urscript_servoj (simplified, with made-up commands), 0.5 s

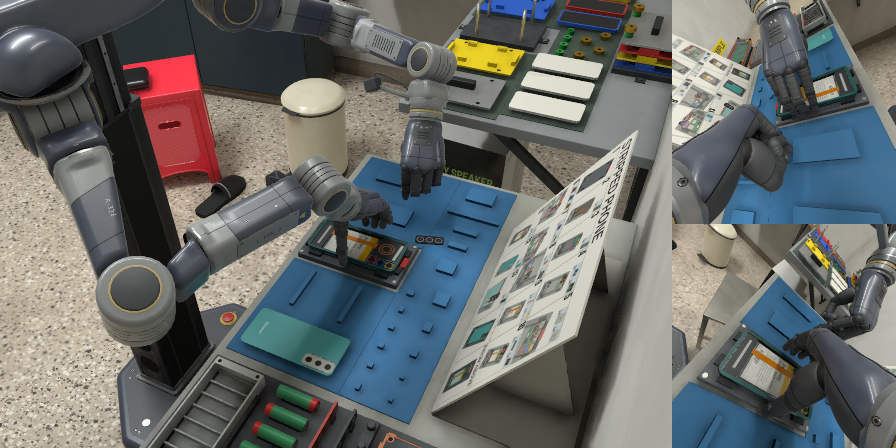R joints 29 66 -91 94 81 -56 -30, 417 36 35, 5 0 -100, 0 100 0, 89, tips 15 -6 125, 21 99 126, 4 99 125, -13 99 122, -28 98 106. L joints 61 62 -84 92 93 -70 -44, 459 167 54, -6 -8 -99, -35 94 -5, 0, tips 21 -44 81, 18 -48 124, 6 -44 74, -10 -40 66, -22 -39 60. Torso joints 586. Base. Camera 798 -706 834, -36 64 -67, 89 46 -5
right: servoj([0.5012, 1.1539, -1.5938, 1.6432, 1.4122, -0.9739, -0.5222])
right: rq_move(18)
right: set_thumb([0.015, -0.006, 0.125])
right: set_index([0.021, 0.099, 0.126])
right: set_middle([0.004, 0.099, 0.125])
right: set_ring([-0.013, 0.099, 0.122])
right: set_little([-0.028, 0.098, 0.106])
left: servoj([1.0624, 1.0832, -1.4650, 1.6106, 1.6186, -1.2149, -0.7656])
left: rq_move(255)
left: set_thumb([0.021, -0.044, 0.081])
left: set_index([0.018, -0.048, 0.124])
left: set_middle([0.006, -0.044, 0.074])
left: set_ring([-0.010, -0.040, 0.066])
left: set_little([-0.022, -0.039, 0.060])
set_torso([0.586])
set_base([0.000, 0.000, 0.0000])

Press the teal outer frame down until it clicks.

right: servoj([0.4694, 1.1767, -1.5692, 1.5974, 1.4785, -1.0218, -0.5298])
right: set_thumb([0.015, -0.005, 0.125])
right: set_middle([0.004, 0.098, 0.125])
right: set_ring([-0.013, 0.099, 0.121])
right: set_little([-0.028, 0.099, 0.105])
left: servoj([1.0630, 1.0821, -1.4660, 1.6100, 1.6178, -1.2142, -0.7667])
left: set_index([0.018, -0.048, 0.125])
left: set_middle([0.006, -0.043, 0.075])
left: set_ring([-0.010, -0.041, 0.066])
left: set_little([-0.022, -0.038, 0.060])
set_base([0.000, 0.000, -0.0002])
